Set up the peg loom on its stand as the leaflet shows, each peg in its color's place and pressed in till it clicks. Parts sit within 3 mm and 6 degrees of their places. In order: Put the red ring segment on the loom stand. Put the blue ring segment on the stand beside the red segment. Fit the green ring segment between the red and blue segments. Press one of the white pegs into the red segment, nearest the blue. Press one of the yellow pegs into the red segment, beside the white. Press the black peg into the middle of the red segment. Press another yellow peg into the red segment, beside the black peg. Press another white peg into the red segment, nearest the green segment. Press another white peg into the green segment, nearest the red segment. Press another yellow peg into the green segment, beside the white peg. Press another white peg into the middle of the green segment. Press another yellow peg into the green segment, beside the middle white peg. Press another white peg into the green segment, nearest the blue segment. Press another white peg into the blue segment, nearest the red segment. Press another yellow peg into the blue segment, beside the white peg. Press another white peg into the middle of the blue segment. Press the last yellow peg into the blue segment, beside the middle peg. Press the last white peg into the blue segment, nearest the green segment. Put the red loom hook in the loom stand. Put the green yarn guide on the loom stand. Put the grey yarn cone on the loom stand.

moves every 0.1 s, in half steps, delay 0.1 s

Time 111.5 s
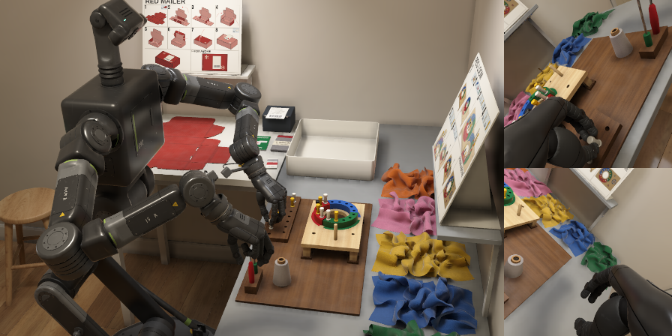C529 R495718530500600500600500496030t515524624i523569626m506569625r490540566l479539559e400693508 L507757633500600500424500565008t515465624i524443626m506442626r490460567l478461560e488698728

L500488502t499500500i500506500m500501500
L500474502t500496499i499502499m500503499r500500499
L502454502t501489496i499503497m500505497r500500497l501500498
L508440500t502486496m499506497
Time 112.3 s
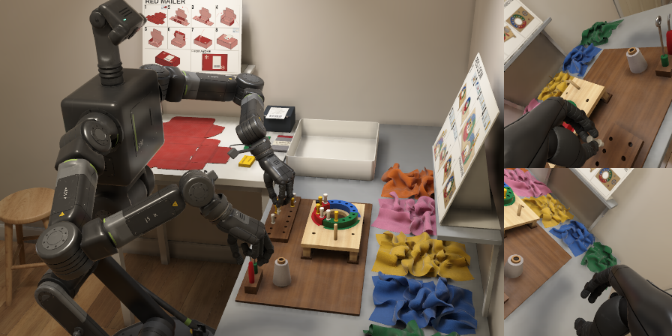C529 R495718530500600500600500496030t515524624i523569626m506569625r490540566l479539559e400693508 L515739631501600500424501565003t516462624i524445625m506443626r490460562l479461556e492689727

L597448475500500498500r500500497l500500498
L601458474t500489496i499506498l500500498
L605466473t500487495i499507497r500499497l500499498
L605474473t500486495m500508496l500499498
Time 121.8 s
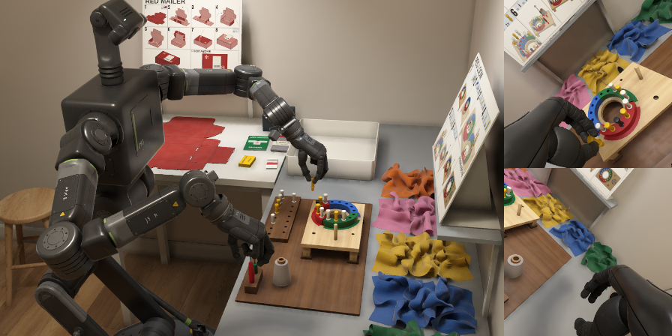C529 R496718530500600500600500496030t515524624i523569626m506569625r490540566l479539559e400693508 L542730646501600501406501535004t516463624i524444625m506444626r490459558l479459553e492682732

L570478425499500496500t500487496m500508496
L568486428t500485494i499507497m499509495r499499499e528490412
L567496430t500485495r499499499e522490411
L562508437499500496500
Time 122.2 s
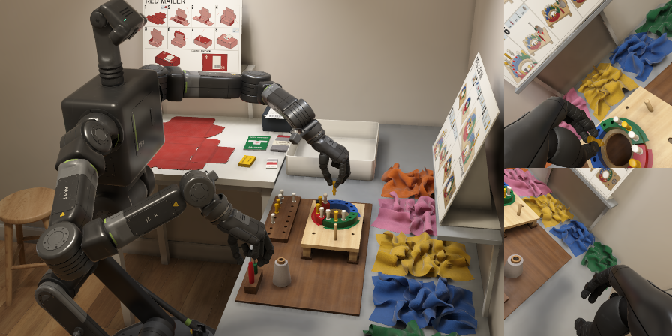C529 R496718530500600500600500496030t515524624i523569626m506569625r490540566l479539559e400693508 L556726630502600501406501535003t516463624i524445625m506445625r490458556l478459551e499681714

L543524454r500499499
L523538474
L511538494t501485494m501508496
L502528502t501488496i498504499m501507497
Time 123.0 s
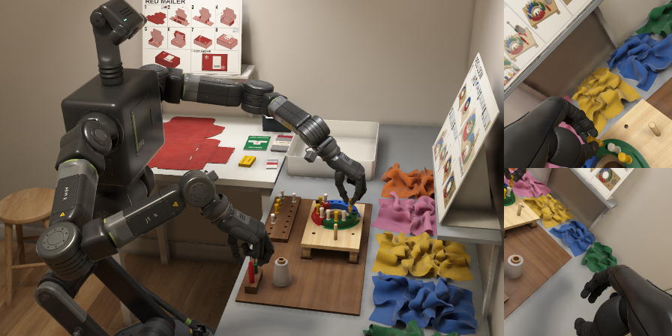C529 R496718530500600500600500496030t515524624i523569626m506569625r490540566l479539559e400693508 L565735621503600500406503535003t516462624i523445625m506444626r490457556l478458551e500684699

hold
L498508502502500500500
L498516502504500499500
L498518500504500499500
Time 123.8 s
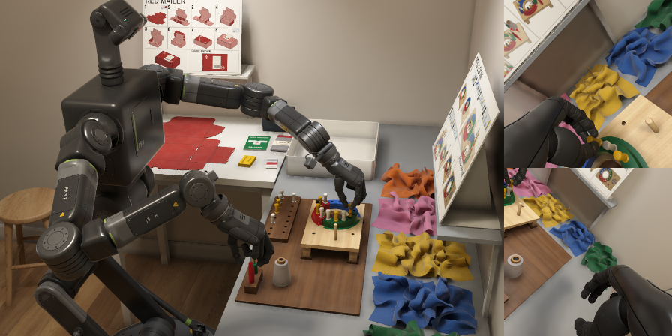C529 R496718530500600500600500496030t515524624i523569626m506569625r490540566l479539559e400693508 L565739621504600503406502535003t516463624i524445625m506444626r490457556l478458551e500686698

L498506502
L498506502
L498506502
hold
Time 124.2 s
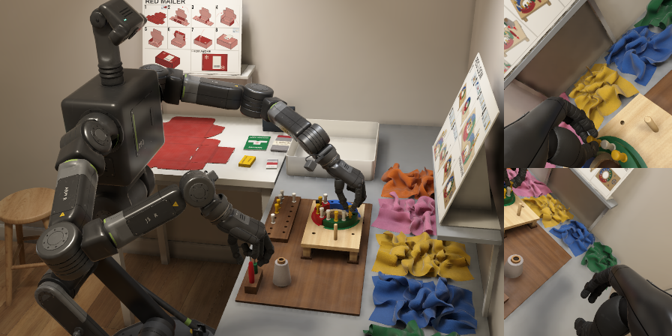C529 R495718530500600500600500496030t515524624i523569626m506569625r490540566l479539559e400693508 L565741621504600503406503535003t516463624i524445625m506445626r490457556l478458551e500687697

Lt499488496
Lt499487495i499505498m500508496
Lt499485495i499506498
hold
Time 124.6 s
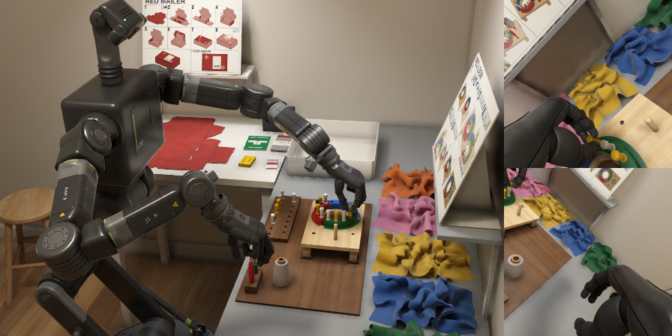C529 R495718530500600500600500496030t515524624i523569626m506569625r490540566l479539559e400693508 L565741621504600503406503535002t516462624i524445625m506445625r490457556l478458551e500687697

L497504503t500481492i498508496m500511494
L497510505t500480491i497509496m499512494
L497516505m499512494
L497520507
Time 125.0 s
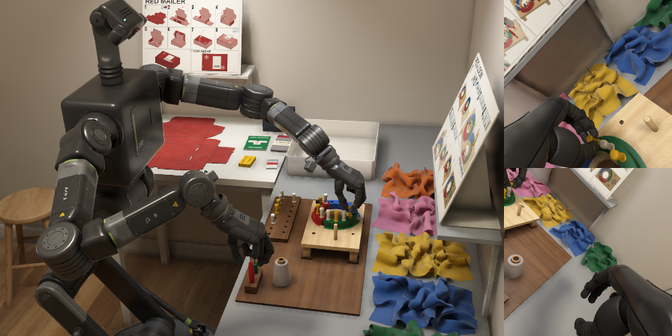C529 R495718530500600500600500496030t515524624i523569626m506569625r490540566l479539559e400693508 L565742621504600502406503535001t516461624i524445625m506445625r490457556l478458551e499687697

L497518505500500502500t502480492
L497520507
L497520505
L497520507
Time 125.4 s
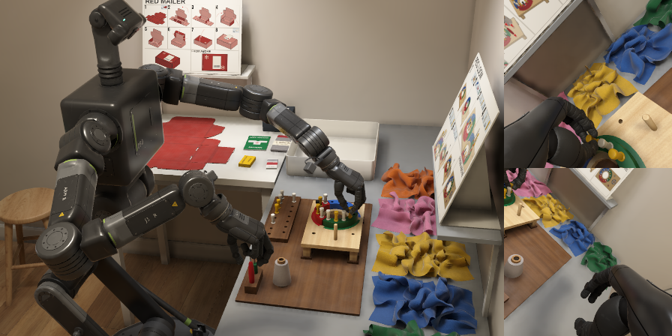C529 R495718530500600500600500496030t515524624i523569626m506569625r490540566l479539559e400693508 L564743621504600502406503535001t516461623i523445625m505445625r490457556l478458551e499688697

hold
hold
L497506505t501485494i499507497m500508496
L499500504t500495498i500503499m500503499
L498500502t500501500i500499500m500499500
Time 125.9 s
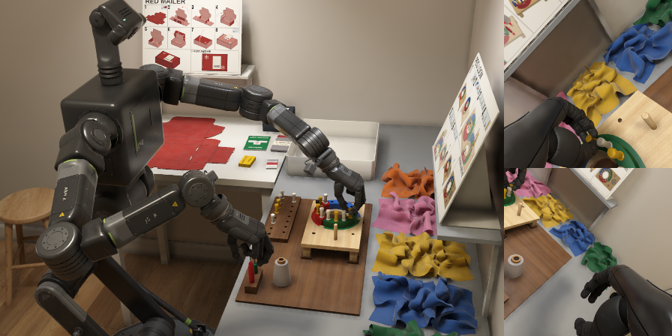C529 R495718530500600500600500496030t515524624i523569626m506569625r490540566l479539559e400693508 L564743621504600502406503535001t516461623i524445625m505445625r490457556l478458551e499688697

L498500502t500501500m500499500
Lt500501500i499498500m500498500
L497498503t500502500i500497500m500498500
L499496504t500506500i500494500m500493500r500501501l500501501
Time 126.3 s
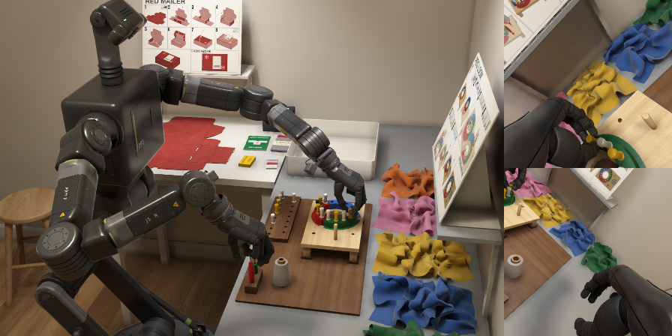C529 R496718530500600500600500496030t515524624i523569626m506569625r490540566l479539559e400693508 L564743621503600503406502535006t516464624i524443625m505443625r490457556l478458551e499688697

L498492502t499507500i500492500m501492500r500501502l501502503
L498482502r500502506l501502505e504486501
L495472503i500498500m501498500r500501504
L480464511
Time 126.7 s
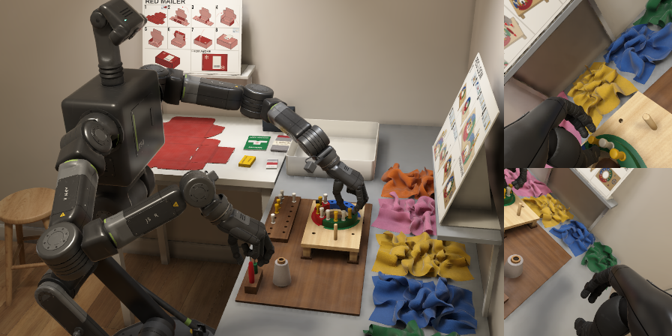C529 R496718530500600500600500496030t515524624i523569626m506569625r490540566l479539559e400693508 L564741622503600503406502535020t516470624i524435625m506435625r490459560l479461555e500687697

L458462515t500501501i500500501m500499500r500502503l500500502
L432474525m500499500r500502503
L411488532498500502500r500501503l500500502
L400498538r500500502l500500502e488502566
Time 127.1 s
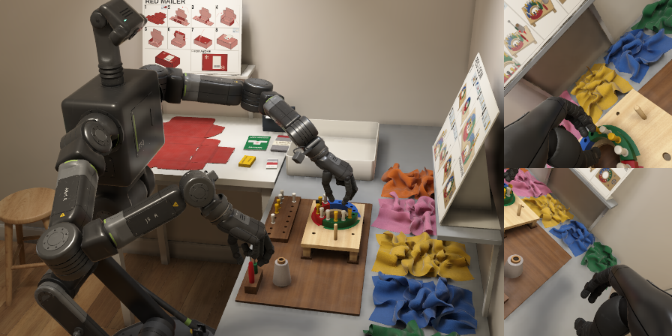C529 R496718530500600500600500496030t515524624i523569626m506569625r490540566l479539559e400693508 L554736625504600503406503535022t515471625i524435626m506434625r490461563l478461557e500685705

L397502537498500502500e485502563
L401508536498500502500r500499501l500500502e484506550
L399514536499500504500r500499501
L401520536r500499501
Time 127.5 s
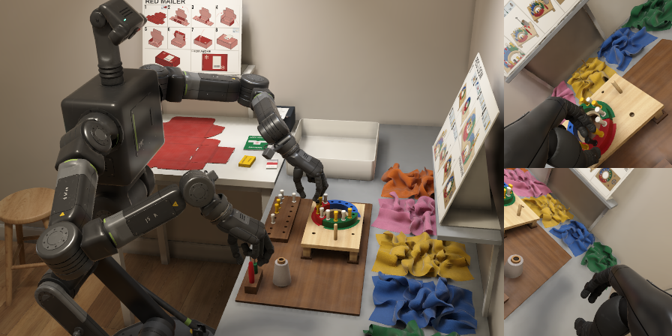C529 R495718530500600500600500496030t515524624i523569626m506569625r490540566l479539559e400693508 L534736632503600501406502535022t515471625i524435626m506434625r490460565l478461559e496686718

L401524536
L409532532l501500500
L419540530498500502500e480524529
L443548521499500504500e484524520
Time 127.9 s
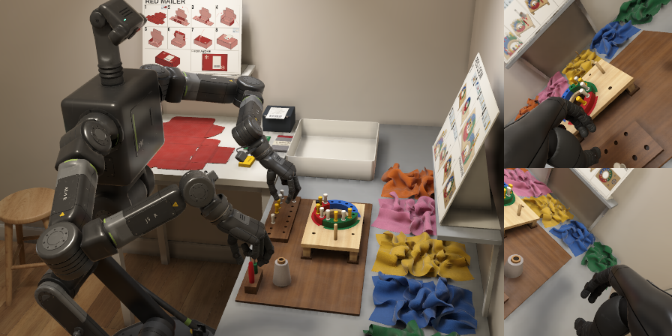C529 R495718530500600500600500496030t515524624i523569626m506569625r490540566l479539559e400693508 L515742638502600501406502535022t515471625i524435626m506434625r490460566l479461560e492691726

L468550513e486524511
L487542505e492520502
L497530503
hold
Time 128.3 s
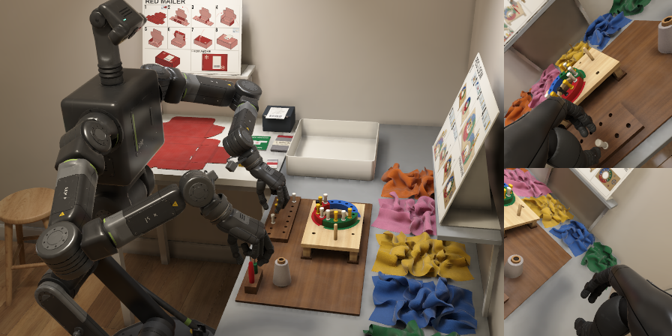C529 R495718530500600500600500496030t515524624i523569626m506569625r490540566l479539559e400693508 L509751640500600500406500535022t515471625i524435626m506434625r490460566l479461560e489695729

hold
L498498502
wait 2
L500508502t500498499i500502499
L500516502t500493498i500504499m500502499r500500499l500500499
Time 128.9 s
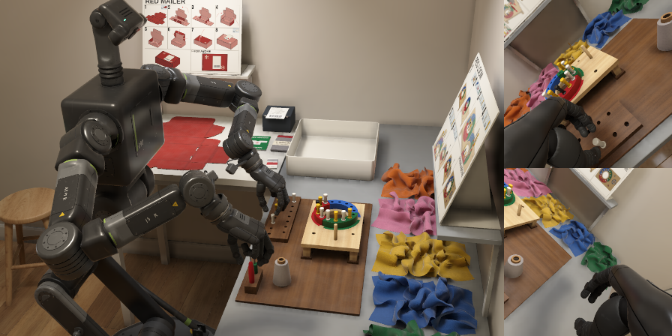C529 R495718530500600500600500496030t515524624i523569626m506569625r490540566l479539559e400693508 L509753640500600500406500535022t515471625i524435626m506434625r490460566l479461560e489696728

L498518502498500500500t500498500i500502500m500502500r500500501l500501500
L498514502t500498500m500501500r499500500l500500499
L500510502t500495499i500502499m500503499r500500499l500500499
L500508502t500498500i500504500m500504500r499500500l500499500
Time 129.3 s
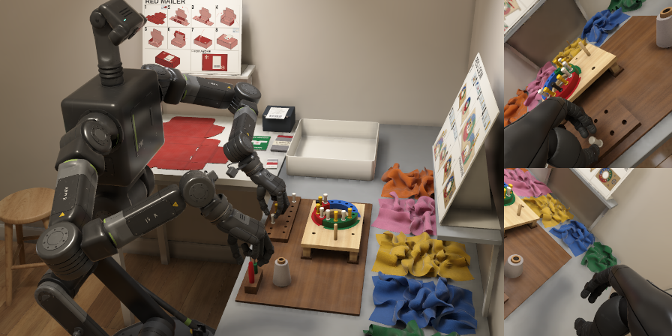C529 R495718530500600500600500496030t515524624i523569626m506569625r490540566l479539559e400693508 L509756641500600500406500535016t515468624i524437625m506436625r490460566l479461560e488698729

Lt500498500i500504500r500500501l500500501
L498500502t500499501i500503501m500503501r500500501
Lt500498501i500505500m500504501
Lt500497500i500505500m500504500
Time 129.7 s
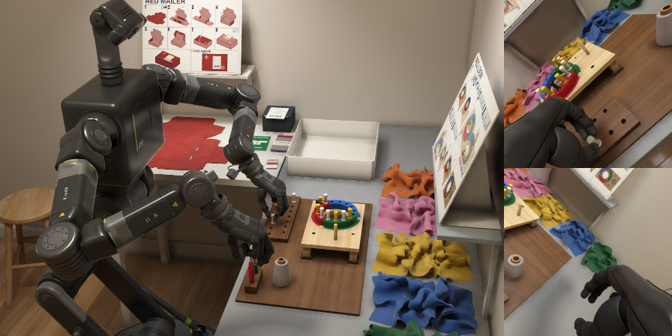C529 R495718530500600500600500496030t515524624i523569626m506569625r490540566l479539559e400693508 L509757640500600500406500535009t515465624i524441625m506440625r490460566l478461560e488698729

Lt500496500i500506500m500505500
L498496502t500498499i500501499m500501499
L498488502t500492497i499503498m500503498r500500499l501500499
L500476502t501485495i498505497m500506497r500500497l501500497
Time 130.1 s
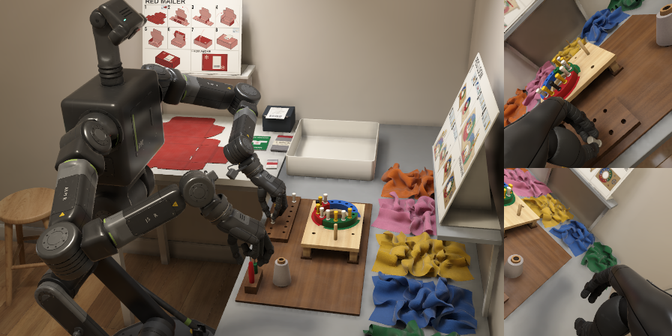C529 R495718530500600500600500496030t515524624i523569626m506569625r490540566l479539559e400693508 L509757641500600500406500535005t515464625i524445626m506443626r490460566l478461560e488698729

L500458502t502483494i498507497m500508496
L502440500t501485495r500500497l501500497
L514422497r500500497l501500497e516460499
L533414493500500498500e521448493
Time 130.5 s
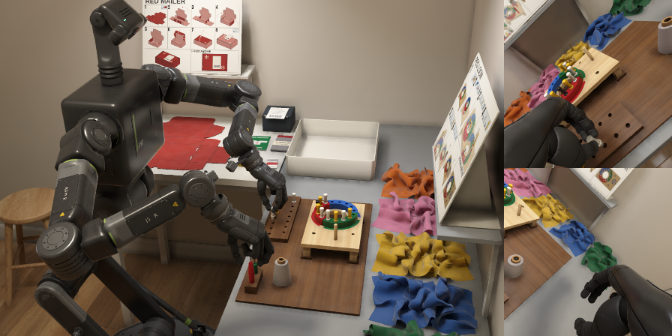C529 R495718530500600500600500496030t515524624i523569626m506569625r490540566l479539559e400693508 L509749640500600500406500535003t516462624i524445625m507443625r490460563l479461557e489695729

L559420489r500500497l500500498
L578436483r500500497l500500498
L591452478502500500500
L597464477r500499497l500499498
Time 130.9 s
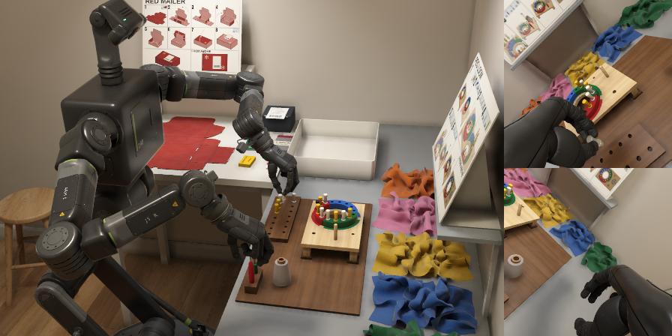C529 R495718530500600500600500496030t515524624i523569626m506569625r490540566l479539559e400693508 L520734638501600500406501535003t515462624i524445625m507443625r490460560l479461554e493686727

L601474476500500498500e519480463
L600482478e516482462
L600488478499500496500t501486495r500499499l500499499e515488456
L602492478e515494448
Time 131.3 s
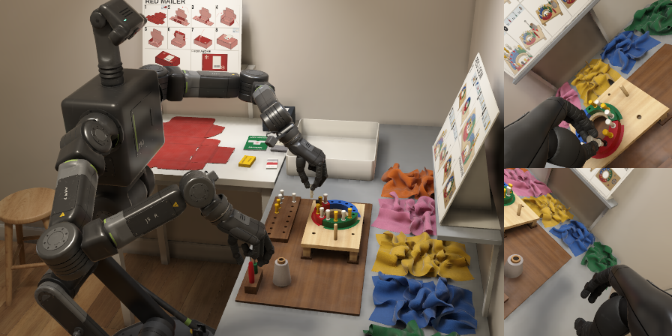C529 R496718530500600500600500496030t515524624i523569626m506569625r490540566l479539559e400693508 L540729633501600500406501535003t515462624i524445625m507443625r490459557l479460552e497682719

L600502478e514498442
L592510480499500496500r499499499l500499499e512502440
L574518484
L551528491
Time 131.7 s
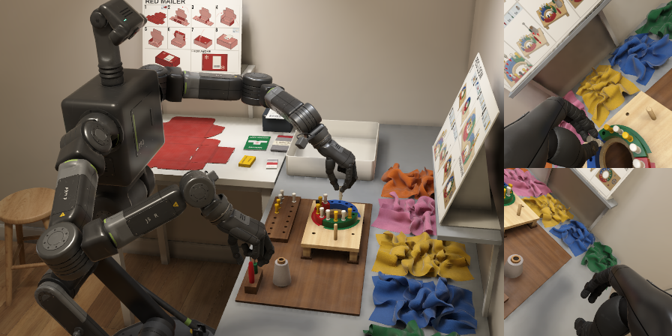C529 R496718530500600500600500496030t515524624i523569626m506569625r490540566l479539559e400693508 L561729628502600500406501535003t515462624i524445625m507443625r490459557l478459551e500681707

L526530496
L506524501
L499514504
L499504504500500498500
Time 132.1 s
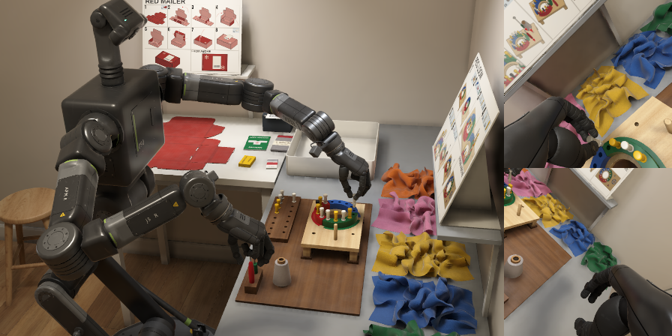C529 R496718530500600500600500496030t515524624i523569626m506569625r490540566l479539559e400693508 L568734626503600500406502535003t515462624i524445625m507443625r490458556l478458551e500683701

hold
hold
hold
L496508501502500500500
L496516501
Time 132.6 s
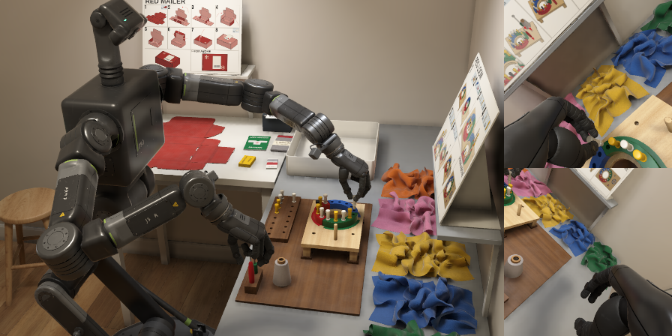C529 R495718530500600500600500496030t515524624i523569626m506569625r490540566l479539559e400693508 L568735626503600500406503535003t515462624i524445625m507443625r490458556l478458551e500684701

L496518501502500500500
L498514502
L498510502
L498508502
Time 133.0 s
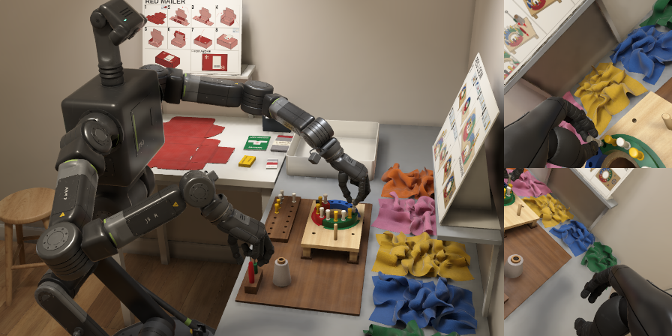C529 R496718530500600500600500496030t515524624i523569626m506569625r490540566l479539559e400693508 L568739626504600502406503535003t515462624i524445625m507443625r490458556l478458551e500686701

L498506502
L498506502
L498506502
L498506502
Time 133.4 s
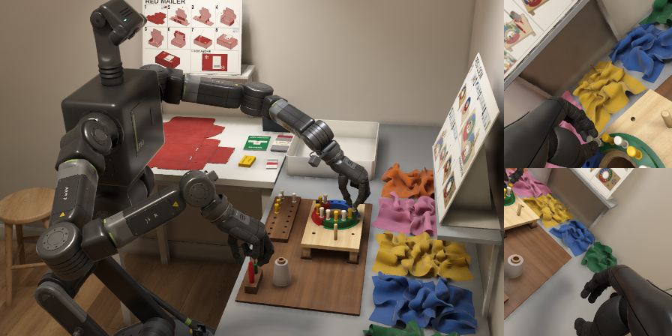C529 R496718530500600500600500496030t515524624i523569626m506569625r490540566l479539559e400693508 L568740626504600502406503535003t515462624i524445625m507443625r490458556l478458551e500687700

L498506502
hold
hold
hold
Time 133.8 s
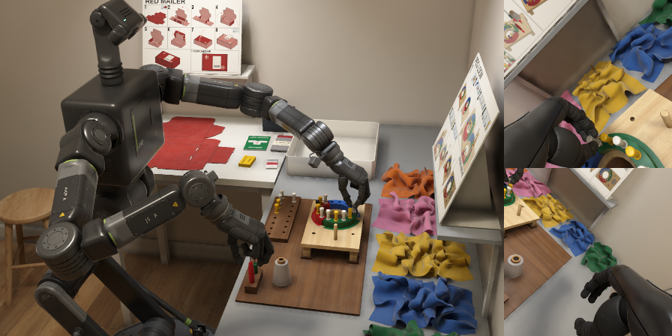C529 R495718530500600500600500496030t515524624i523569626m506569625r490540566l479539559e400693508 L568741626504600501406503535003t515462624i524445625m507443625r490458556l478458551e499687700

L497508505t502481492i498509497m499510495r500499500
L497514505t502479492m499511495
L497518505
L497520507
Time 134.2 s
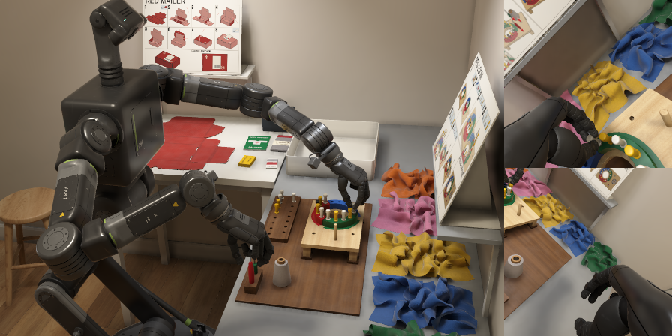C529 R495718530500600500600500496030t515524624i523569626m506569625r490540566l479539559e400693508 L568742626504600501406503535002t516461624i524445625m506443625r490457556l478458551e499687700

L497522507
L497522507
L499522506
hold
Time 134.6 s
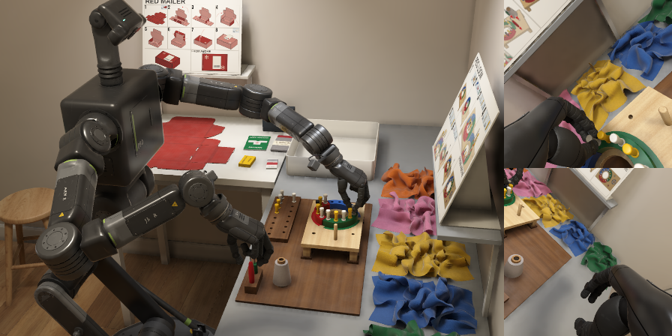C529 R495718530500600500600500496030t515524624i523569626m506569625r490540566l479539559e400693508 L568743626504600501406504535002t516461624i524445625m506443625r490457556l478458551e499688700

hold
hold
L497508505t500490496i499505498m499506498
L499504504t500501500i500501500m500501500
L499502504i500499500m500499500
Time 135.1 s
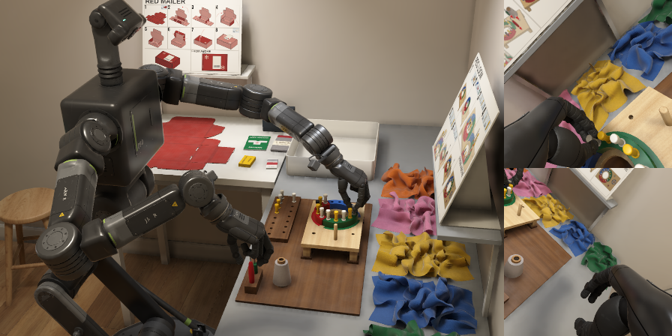C529 R495718530500600500600500496030t515524624i523569626m506569625r490540566l479539559e400693508 L568743626504600501406504535002t516461624i524445625m506443625r490457556l478458551e499688700

Lt500501500i500498500m501498500
Lt500501500i500497500m500497500
L498500502t500502500i500497500m500497500
L498496502t500507500i500492500m500493500r500500503l500501503
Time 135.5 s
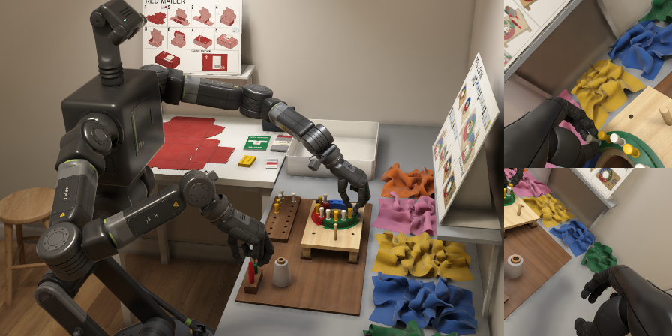C529 R496718530500600500600500496030t515524624i523569626m506569625r490540566l479539559e400693508 L568743626504600502406503535007t516463624i524443625m507441625r490457556l478458551e499688700

L498490502t499507500i499492500r500501504
L498480502500500500500t499505500i500495500m500497500r500503505l501502506
L495472505i500499500r500502505l501501503e505478505
L483466518500502500500r500500504l500500503e504476526
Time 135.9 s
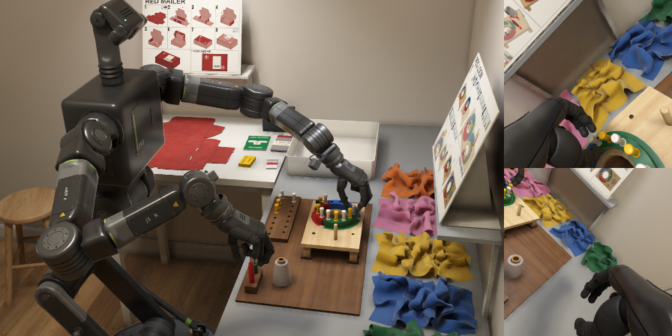C529 R496718530500600500600500496030t515524624i523569626m506569625r490540566l479539559e400693508 L568742626504600502406503535020t515470624i524435625m507435625r490459560l478459554e499688700

L469464535500504502500t500501500i500499500m500499500r500499503l500500502e497484552
L449474558498504502500i500499500m500499500r500500502e489494580
L434486574498506502500t500501500r500500502
L426498584498506502500l501500501
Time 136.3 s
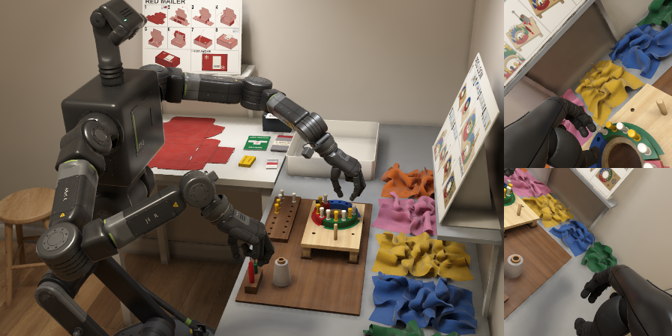C529 R496718530500600500600500496030t515524624i523569626m506569625r490540566l479539559e400693508 L562736632503600501407502537021t515471624i524435625m506434625r490459564l478460558e499684710

L424502584498506502500r500500501
L426508582500506502500
L426512582501506504500l500501501
L427518579499506504500e447492587
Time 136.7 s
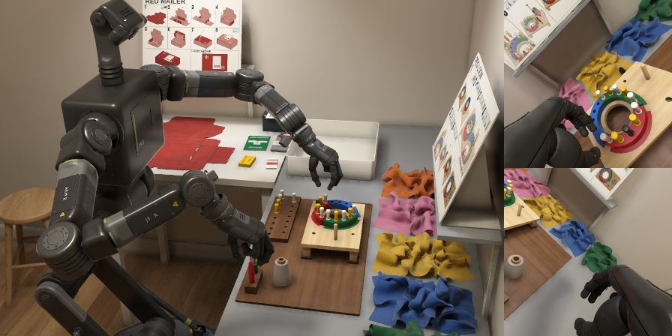C529 R495718530500600500600500496030t515524624i523569626m506569625r490540566l479539559e400693508 L547736649503600501409502541022t515471624i524435625m506434625r490459566l479460559e491685731

L427524579498506502500
L433532576500506502500
L439540567498506502500
L457546546498506502500
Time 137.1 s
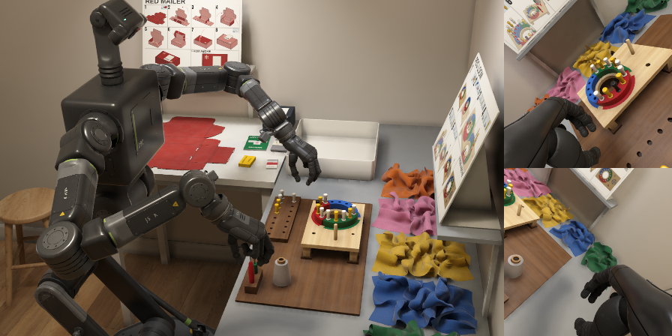C529 R495718530500600500600500496030t515524624i523569626m506569625r490540566l479539559e400693508 L533741665502600500410501544022t515471624i524435625m506434625r490459566l478461559e480684748

L473550528500506502500
L490542510500504502500
L499530504
L500514500
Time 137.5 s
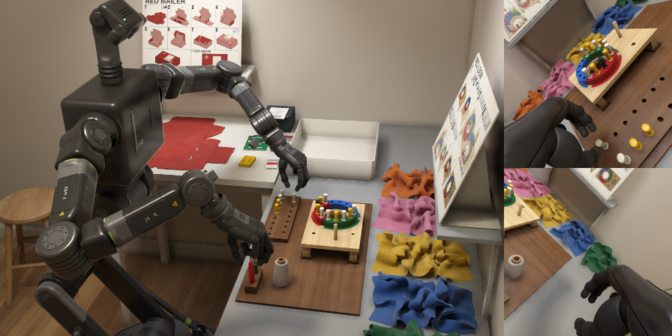C529 R495718530500600500600500496030t515524624i523569626m506569625r490540566l479539559e400693508 L526751671501600500412501548022t515471624i524435625m506434625r490459566l478461559e473686754

L500504500
hold
hold
L500506500i500501500
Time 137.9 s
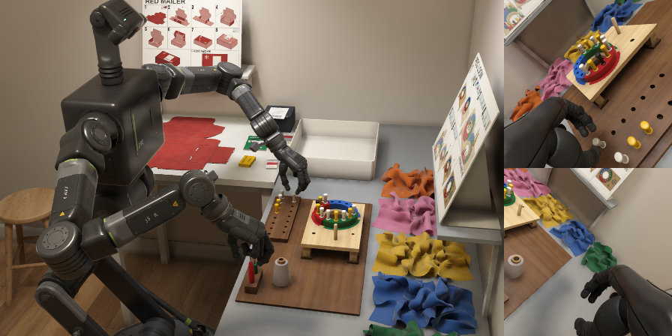C529 R495718530500600500600500496030t515524624i523569626m506569625r490540566l479539559e400693508 L526753671500600500412500548022t515471624i524435625m506434625r490459566l478461559e473687754

L500514500t500496499i499503499m500502499
L500518500t500499500i500502500m500502500
L498516502t500499500i500501500m500501500
L498510502t500495499i500502500m500502500r500500499l501500499
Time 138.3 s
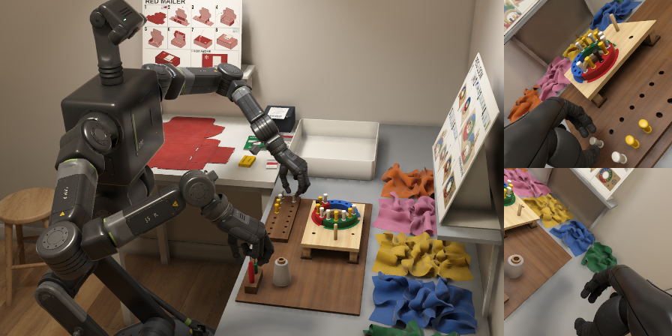C529 R495718530500600500600500496030t515524624i523569626m506569625r490540566l479539559e400693508 L527756671500600500412500548018t515469624i524437625m506436625r490459566l478461559e473688753

L500506500t500497500i500504500m500503500r500500501l501500500
L500502500i500504500m500504500
Lt500499501i500504500m500504500r500500501l500500501
Lt500498501i500505500m500504501
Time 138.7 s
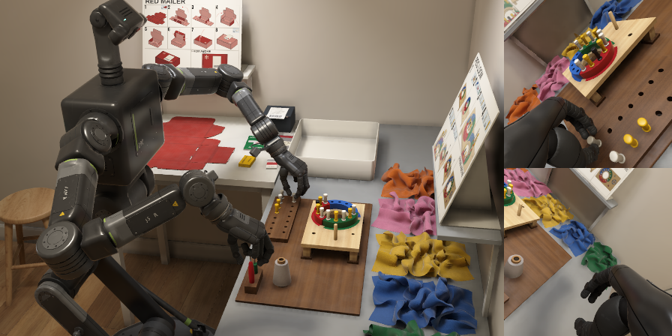C529 R495718530500600500600500496030t515524624i523569626m506569625r490540566l479539559e400693508 L527757671500600500412500548012t515467624i524440625m506439625r490459566l479461559e473689753

Lm500504500
Lt500496500i500505500m500504500
L500496500t500495500i500505500m500505500
L500488500t500499500i500504500m500501500
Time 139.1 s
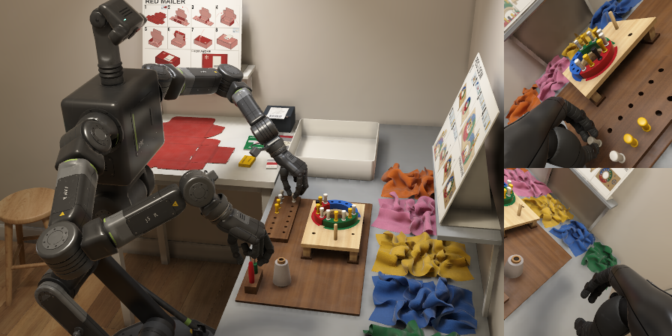C529 R495718530500600500600500496030t515524624i523569626m506569625r490540566l479539559e400693508 L527757671500600500412500548006t515465625i524445626m506443625r490459566l479461560e473689753

L500476500t500493498i499502499m500502499r500500499l500500499
L503456497t501487495i498504497m499505496r500500497l500500497
L510438490t502482493i498506497m499507496l501500497e512474497
L529428473500500498500t502484494r500500497e528474480
